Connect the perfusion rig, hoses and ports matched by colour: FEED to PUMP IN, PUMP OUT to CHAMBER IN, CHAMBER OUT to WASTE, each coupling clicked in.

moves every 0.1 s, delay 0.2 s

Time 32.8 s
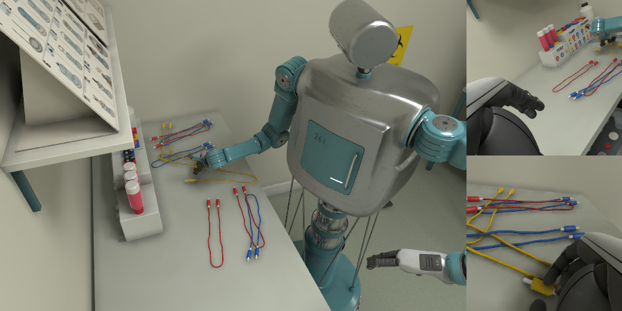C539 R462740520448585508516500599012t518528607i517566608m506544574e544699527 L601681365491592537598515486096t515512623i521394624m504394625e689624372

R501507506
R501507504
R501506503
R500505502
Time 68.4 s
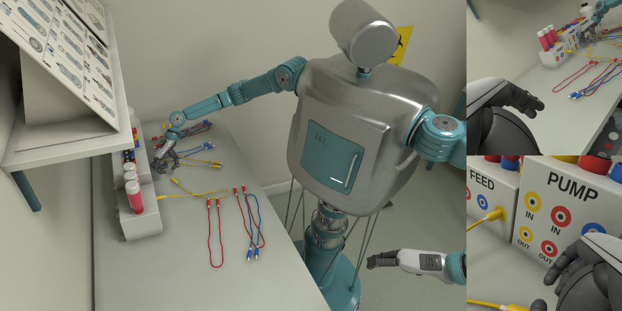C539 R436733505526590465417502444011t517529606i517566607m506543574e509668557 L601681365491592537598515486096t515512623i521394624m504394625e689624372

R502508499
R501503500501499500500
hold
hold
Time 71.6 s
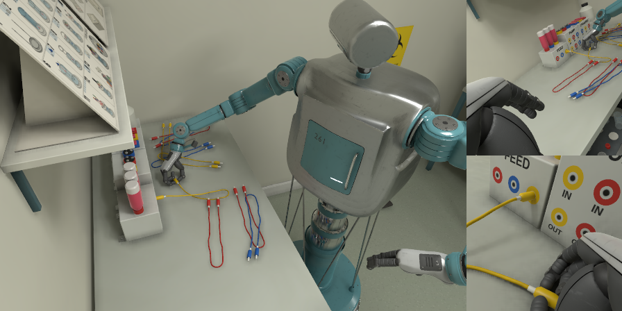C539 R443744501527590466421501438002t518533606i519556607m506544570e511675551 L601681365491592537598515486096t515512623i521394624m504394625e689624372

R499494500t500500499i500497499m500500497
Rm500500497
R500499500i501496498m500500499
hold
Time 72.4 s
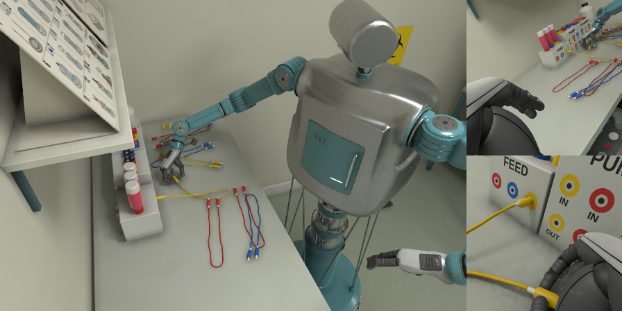C539 R443741500527590466421500439003t518532606i519556608m506544566e511674552 L601681365491592537598515486096t515512623i521394624m504394625e689624372

R524501506
R533501507
R539503508
R541504509t500502499
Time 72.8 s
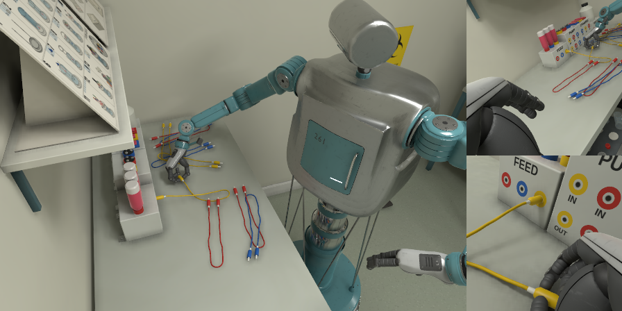C539 R450742502527590466421500439003t518532606i519556608m506544566e515673557 L601681365491592537598515486096t515512623i521394624m504394625e689624372

R541504509i501495498m500501499
R537504508t500503498m500501498
R528503506t500502499m500501498
R518502504i500496498m500500498
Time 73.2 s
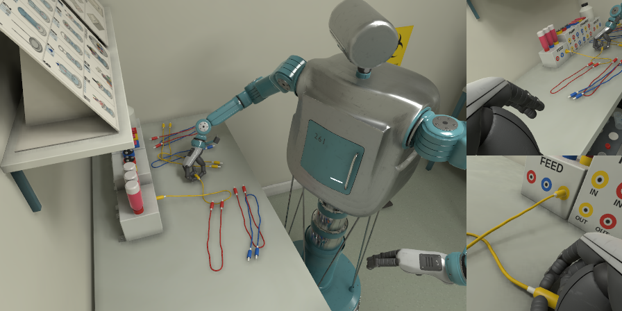C539 R468743506527590466421500439003t518533606i519556608m506545565e531671568 L601681365491592537598515486096t515512623i521394624m504394625e689624372

R509502502t500500499i500497498m500499500
R503501501m500499501
Rm500500502
Rm500500502
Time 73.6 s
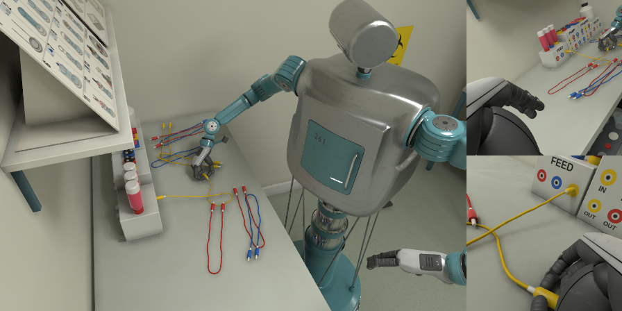C539 R473744508527590466421500439003t518533606i519556608m506544564e535670570 L601681365491592537598515486096t515512623i521394624m504394625e689624372

hold
hold
Ri500499500
R500501500t500499500i500501500m500500499
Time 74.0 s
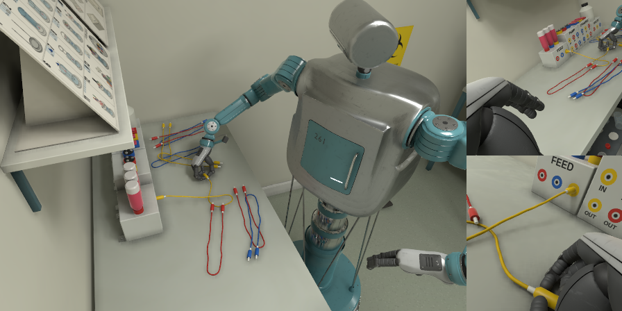C539 R473744508527590466421500439003t518532606i519556608m506544566e535670570 L601681365491592537598515486096t515512623i521394624m504394625e689624372

R500502500
Rt500498500i500502500
R500500500t500497500i500502500
Rt499496500i499504500
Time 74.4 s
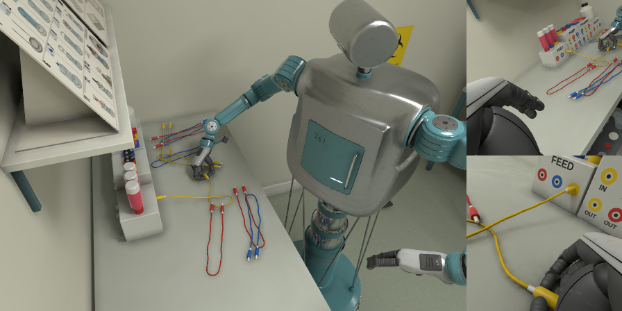C539 R473744508527590466421500439005t518531606i519558608m506544565e535670570 L601681365491592537598515486096t515512623i521394624m504394625e689624372

R500496500t499495500i499508499m500500504
R499491500t499497501i499507500m500500506
R498484501t500501500i500504500m500500506e497488508
R498477502t500503500m500500505e498483511
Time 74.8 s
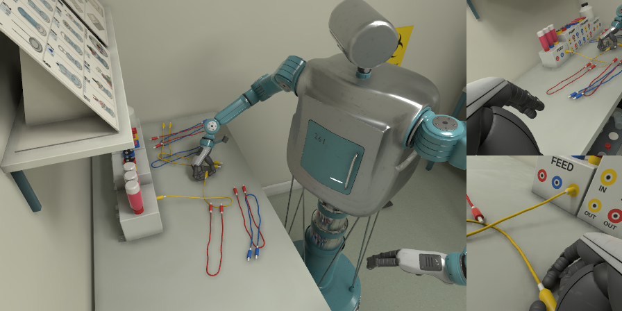C539 R473742508527590466421500439014t517526606i518565607m506544569e535669571 L601681365491592537598515486096t515512623i521394624m504394625e689624372

R498477503e499484510
R499482502m500500502
R500490501
R500496500
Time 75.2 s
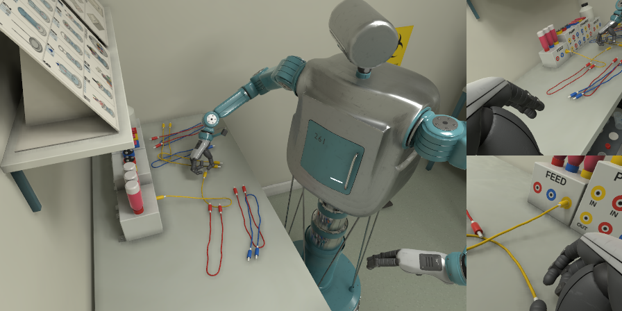C539 R472734509527590466421500439012t517528606i518566608m506544574e534663575 L601681365491592537598515486096t515512623i521394624m504394625e689624372

hold
hold
R498498503499495500500t499496500i499503500
R497496506499489499500t499490501i499509500
R495492509498479498500t498485504i498514503
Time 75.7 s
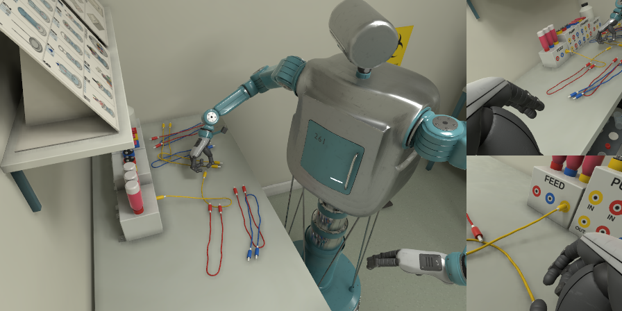C539 R472733509527590466422500438012t517528606i518566608m506544574e534663575 L601681365491592537598515486096t515512623i521394624m504394625e689624372

R494490512498470497500t497484511i498516511
R493491514497465496500t499485515i499515515
R494494515498463495500t500491511
R497501512498467496500i500503505
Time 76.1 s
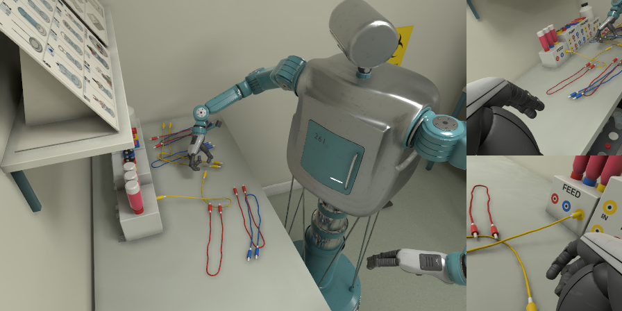C539 R471729513540588475447500415037t515512614i515583616m506544574e522663570 L601681365491592537598515486096t515512623i521394624m504394625e689624372

R500508508499473497500
R503512503500483497500t500499501
R503510500501491498500
R502506500t500499500
